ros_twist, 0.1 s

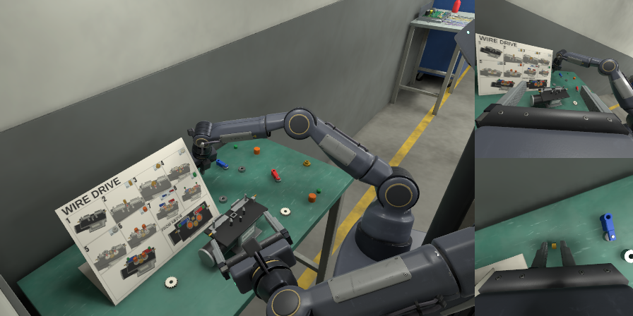R 728 -206 869, 29 -18 -94, -53 -85 0, 25. L 371 235 1144, 65 -73 -21, -68 -69 26, 110. Base. Camera 196 664 1664, 32 -75 -59, -93 -38 -2

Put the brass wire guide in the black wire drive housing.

right_twist: {linear: {x: 0.003, y: -0.001, z: -0.046}, angular: {x: 0.00, y: 0.00, z: 0.00}}
right_gripper: {position: 0.025}
left_twist: {linear: {x: 0.000, y: 0.000, z: 0.000}, angular: {x: 0.00, y: 0.00, z: 0.00}}
left_gripper: {position: 0.110}
cmd_vel: {linear: {x: 0.000, y: 0.000}, angular: {z: 0.00}}
